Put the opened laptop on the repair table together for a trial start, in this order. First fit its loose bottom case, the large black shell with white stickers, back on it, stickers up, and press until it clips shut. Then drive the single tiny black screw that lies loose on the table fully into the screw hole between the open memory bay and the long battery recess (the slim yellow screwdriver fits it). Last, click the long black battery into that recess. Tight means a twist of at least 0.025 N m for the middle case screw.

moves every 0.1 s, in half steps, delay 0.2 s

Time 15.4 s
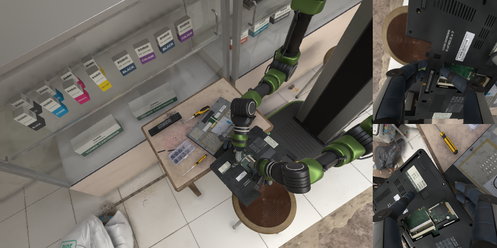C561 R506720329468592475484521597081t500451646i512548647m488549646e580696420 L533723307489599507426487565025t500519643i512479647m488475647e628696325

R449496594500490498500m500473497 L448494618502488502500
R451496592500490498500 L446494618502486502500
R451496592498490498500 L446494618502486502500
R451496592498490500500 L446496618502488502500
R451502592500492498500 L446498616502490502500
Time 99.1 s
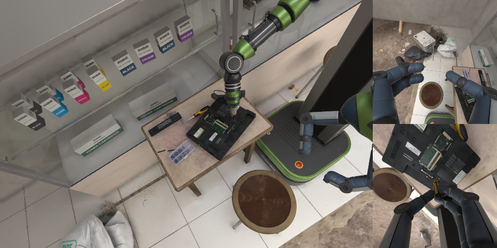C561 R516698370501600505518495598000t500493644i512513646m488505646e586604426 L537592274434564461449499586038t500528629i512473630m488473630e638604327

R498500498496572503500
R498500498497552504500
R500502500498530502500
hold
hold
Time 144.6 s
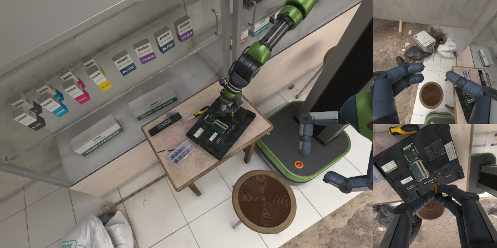C561 R515697370503600504588495548000t500492644i512514646m488505646e588604427 L537593274434564461449499586038t500528629i512473630m488473630e638604327

R500504500
R500504500
R500504500
hold
hold
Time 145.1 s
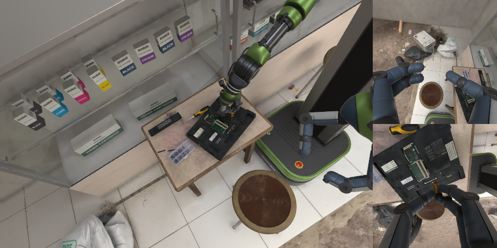C561 R514698370504600504588495548000t500493644i512514646m488505646e587604427 L537593274434564461449499586038t500528629i512473630m488473630e638604327

R502502502t500510495i500486494m500497499
Rt500511495i500485494m500496499
Rt500513494i500484493m500495498
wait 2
R505502505500522502500
R507502507497548504500
R509502507499582504500
R505502507500604502500
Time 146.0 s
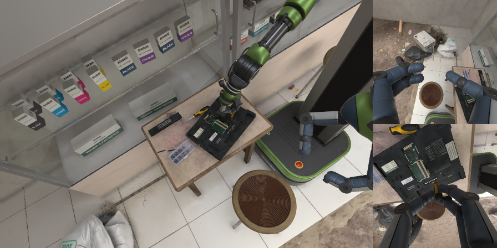C561 R514698370503600504589495546000t500493644i512513646m488505646e587604427 L537593274434564461449499586038t500528629i512473630m488473630e638604327

R501502506500624502500
R499502506502636502500
R499502506502644502500
R499500506504646503500
R503500508504646503500
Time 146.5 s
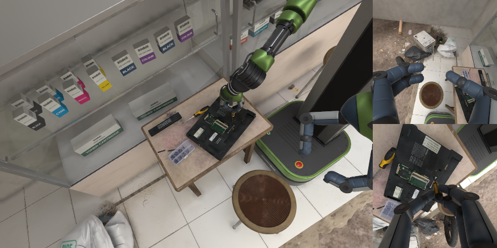C561 R516699371505600500597495477000t500493644i512513646m488505645e583604423 L537593274434564461449499586038t500528629i512473630m488473630e638604327

R505500507504646501500
R505500507502648500500
R505500505502648498500
R505500505502648498500
R508500503503646496500
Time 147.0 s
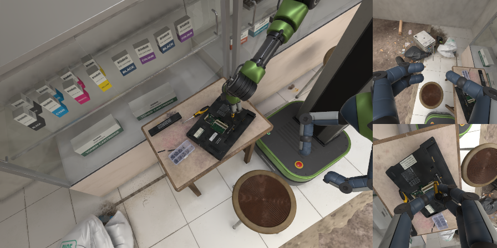C561 R516698371502600496530496405000t500493644i512513646m488505645e573602412 L537593274434564461449499586038t500528629i512473630m488473630e638604327

R508500503503646496500
R508500501503646496500
R506500501500646498500
R506500499500646498500
R504500499500648498500
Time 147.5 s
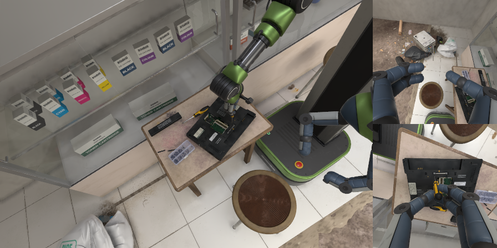C561 R516699371498600497434496425000t500493644i512513646m488505645e564600408 L537593274434564461449499586038t500528629i512473630m488473630e638604327

R504500499498648498500
R504502499498648498500
R503502496498646498500
R503502496498646500500
R501502496498648500500
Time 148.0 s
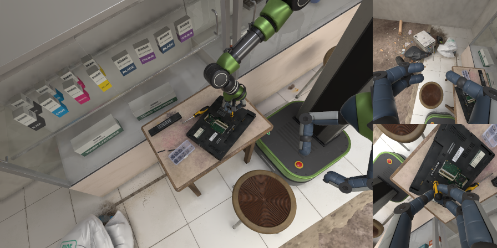C561 R517699371496600500404496529000t500493644i512513646m488505645e569602416 L537592274434564461449499586038t500528629i512473630m488473630e638604327

R500502498498648500500
R500502498498648500500
R500502500498644502500
R500502500498640502500
R498502500498628502500
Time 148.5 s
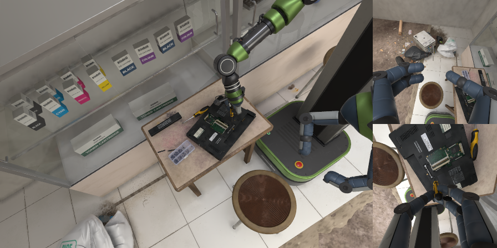C561 R516699370499600504476496597000t500493644i512513646m488505645e582604423 L537592274434564461449499586038t500528629i512473630m488473630e638604327

R498502500497612504500
R498500500497590504500
R498500500497568504500
R500500498497544504500
hold
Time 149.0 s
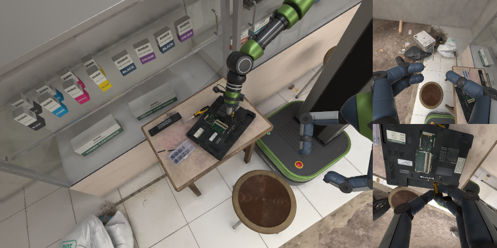C561 R516699370501600504550496587000t500493644i512513646m488505645e588604427 L537592274434564461449499586038t500528629i512473630m488473630e638604327

R502500500500510502500
hold
hold
hold
hold
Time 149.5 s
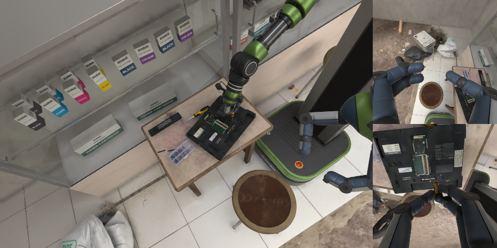C561 R516699370501600503566497575000t500493644i512513646m488505645e589604428 L537592274434564461449499586038t500528629i512473630m488473630e638604327

R500496500t500511495i500486494m500497499
R498490500500500498500
R498488500500494498500t500508497i500488496m500499500
R500486500500486498500t500506498i500490497m500501501
R502492502502468500500
R504496501500446500500i500489496
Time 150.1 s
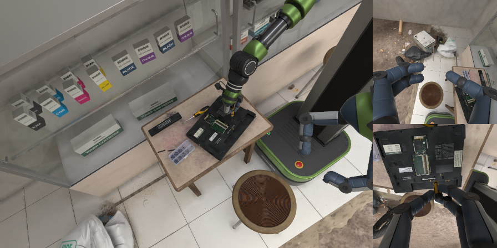C561 R515697370502600503564496576000t500493644i512514646m488506646e589604428 L537593274434564461449499586038t500528629i512473630m488473630e638604327

R504498501500420500500
R504498501498400500500
R506498499498380500500
R504498499498366500500t500507497m500499499
R504496501498356500500t500508496i500488495m500498499
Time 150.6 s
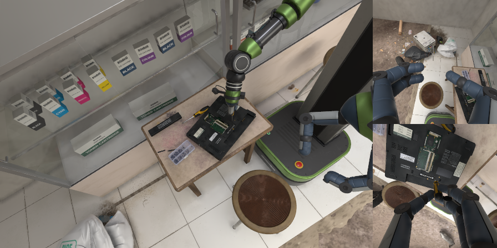C561 R516697370500600505513495599000t500492645i512514646m488506646e586604426 L537592274434564461449499586038t500528629i512473630m488473630e638604327

R504496501498350500500t500509496i500487495
R506496503498348498500
R505498505498348498500m500498499
R505498507501348496500
R503498508502348498500
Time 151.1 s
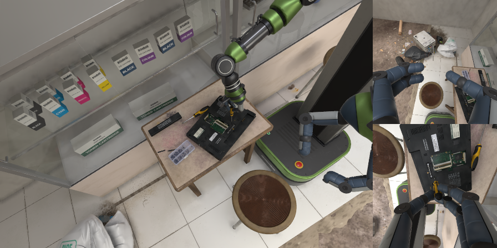C561 R517697370495600502428495569000t500493644i512514646m488506646e576603420 L537593274434564461449500586038t500528629i512473630m488473630e638604327

R501498508502348498500
R501498508502348498500
R501498506502348498500
R499498506504348499500
R497498506502348500500
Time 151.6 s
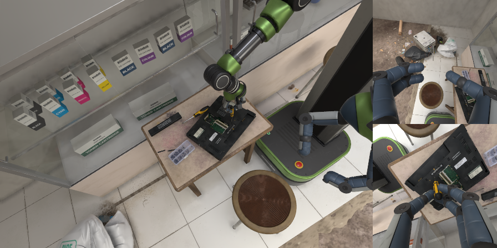C561 R517697371497600496409495460000t500493644i512514646m488506646e565601411 L537593274434564461449500586038t500528629i512473630m488473630e638604327

R497498504502348500500
R497498504502348500500
R496498501502348502500
R496498501502348502500
R498498502502348502500
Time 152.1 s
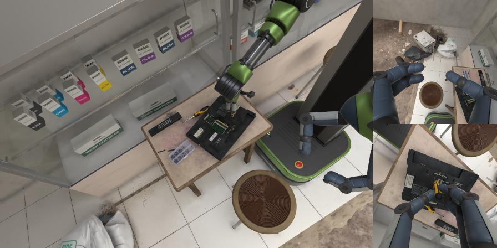C561 R516697372501600495481495402000t500493644i512514646m488506646e568601409 L537593274434564461449499586038t500528629i512473630m488473630e638604327

R498498500502348502500
R498498498500348502500
R499498496500348502500
R501498496498348502500
R500498498498358502500
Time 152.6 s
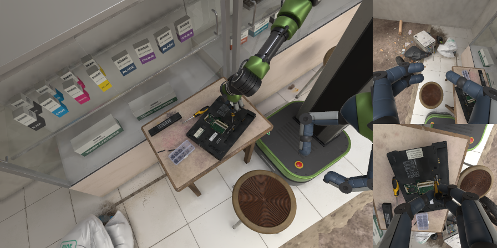C561 R515697371505600499584495446000t500493644i512514646m488506646e580604420 L537593274434564461449499586038t500528629i512473630m488473630e638604327

R500500498498374502500
R499500496496396503500
R499500496496418503500
R498498498497438504500
R498500500498456502500t500507497i500488495m500500501
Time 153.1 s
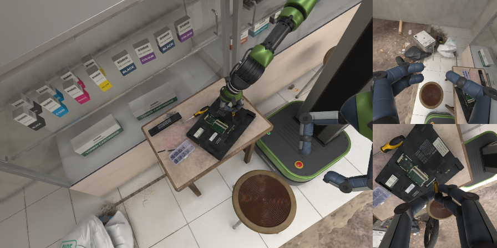C561 R515697370504600503596495528000t500493644i512514646m488505646e587604427 L537592274434564461449499586038t500528629i512473630m488473630e638604327

R500500500498472500500t500505498i500490496m500501500
R500500500498484500500
hold
hold
hold
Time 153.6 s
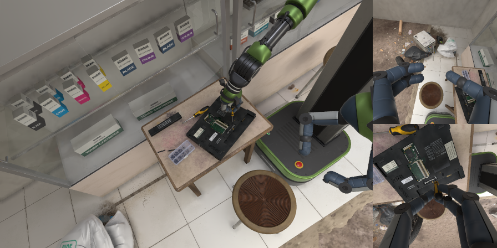C561 R515697370503600503588496548000t500492645i512514646m488506646e588604428 L537593274434564461449499586038t500528629i512473630m488473630e638604327

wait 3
R499500504
R497500504
R497498504
R498498502
hold
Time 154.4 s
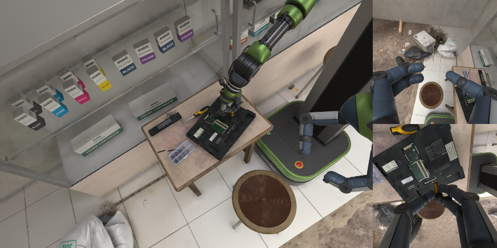C561 R514697370503600503587496548000t500492645i512514646m488506646e588604428 L537593274434564461449499586038t500528629i512473630m488473630e638604327

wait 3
R500500502
R500502502
R500504502
R500504500
R500504500
R500504500
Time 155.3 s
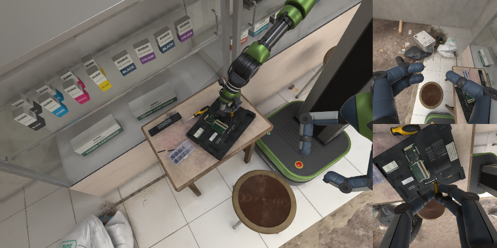C561 R514698371503600503587496548000t500492645i512514646m488506646e588604427 L537593274434564461449499586038t500528629i512473630m488473630e638604327

R502504500
R502504502
Rt500507497i500489496m500499500
Rt500508496i500488495
Rt500509496i500487495m500498500
hold
Ri500488496
Rt500509496
hold
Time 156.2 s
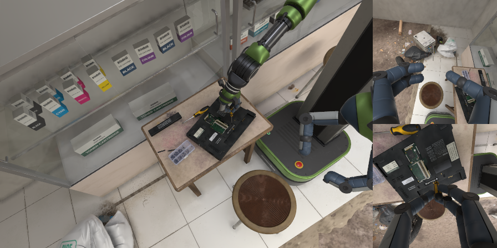C561 R514698370503600503587496548000t500493644i512514646m488505646e587604427 L537593274434564461449499586038t500528629i512473630m488473630e638604327

hold
R510502501503524504500
R514502502505550507500
R512502502505582507500
R506502503503604504500
R499502504501624504500
R497502506501636504500
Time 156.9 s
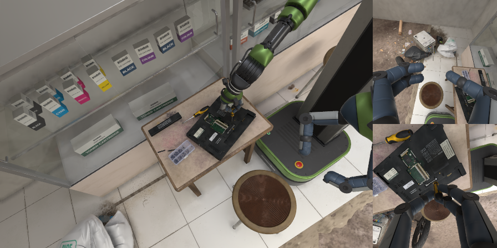C561 R515698371502600504596497528000t500493644i512514646m488505646e587604427 L537592274434564461449499586038t500528629i512473630m488473630e638604327

R499502506501644504500
R501502508502646502500
R503502508502646500500
R503502508504646501500
R505502507504648499500
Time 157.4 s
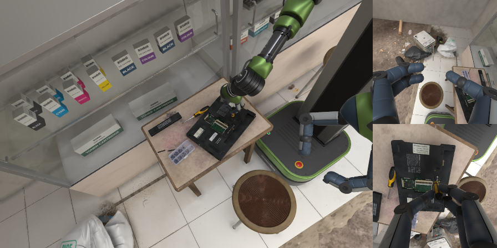C561 R515698371504600501580498440000t500493644i512514646m488505646e579603418 L537593274434564461449499586038t500528629i512473630m488473630e638604327

R505502507504648499500
R506498503502648498500
R506498503502646498500
R508498503502646498500i500487494
R506500503501646496500
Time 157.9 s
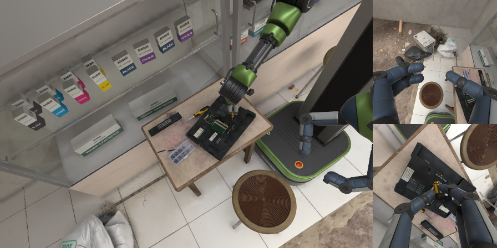C561 R516699371503600497489498401000t500493644i512514646m488506646e567600408 L537593274434564461449499586038t500528629i512473630m488473630e638604327

R506500501501646496500
R506500499500646498500
R506500499500644498500
R504500499500644498500
R502500498498646500500
